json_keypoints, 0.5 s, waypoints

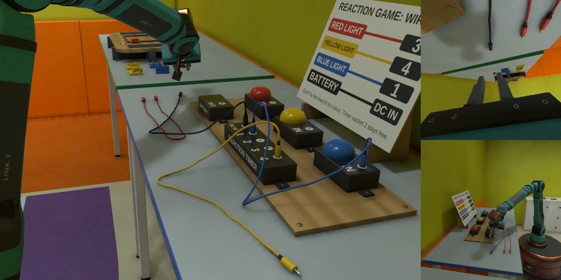R 679 609 109, 32 74 -59, -94 34 -7, 26. Camera 174 -626 418, 41 83 -39, 90 -44 1
{"arm": {"points": [641.3, 520.4, 179.8, 701.2, 601.5, 110.7, 657.7, 617.4, 107.3]}}

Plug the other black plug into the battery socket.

{"arm": {"points": [644.1, 558.4, 91.6, 707.1, 634.6, 19.7, 665.4, 655.0, 19.8]}}
